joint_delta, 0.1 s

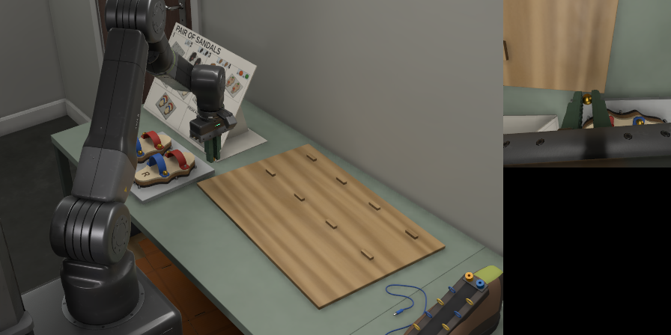R joints -39 51 76 0 52 124, 539 299 101, 0 0 -100, -100 -8 0, 12. Torso joints 496. Base. Camera -298 -968 1071, 50 66 -55, 79 -61 -1

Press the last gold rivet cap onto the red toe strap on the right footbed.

R444511486506505583488 B500500500
